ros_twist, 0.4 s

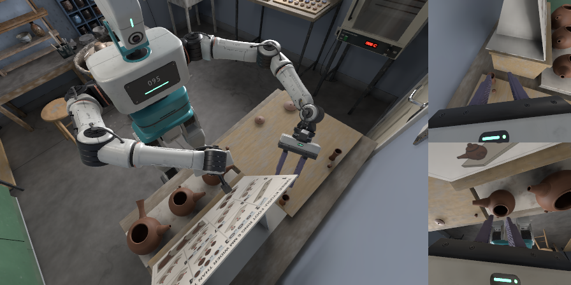R 444 10 149, -40 13 -91, -31 -95 0, 36. L 662 186 137, 30 -64 -71, -86 -50 8, 47. Base. Camera 758 -133 836, -48 27 -84, 60 80 -9

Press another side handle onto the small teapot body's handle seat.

right_twist: {linear: {x: 0.000, y: 0.000, z: 0.000}, angular: {x: 0.00, y: 0.00, z: 0.00}}
right_gripper: {position: 0.036}
left_twist: {linear: {x: 0.060, y: 0.012, z: -0.068}, angular: {x: 0.06, y: -0.13, z: -0.12}}
left_gripper: {position: 0.047}
cmd_vel: {linear: {x: 0.000, y: 0.000}, angular: {z: 0.000}}
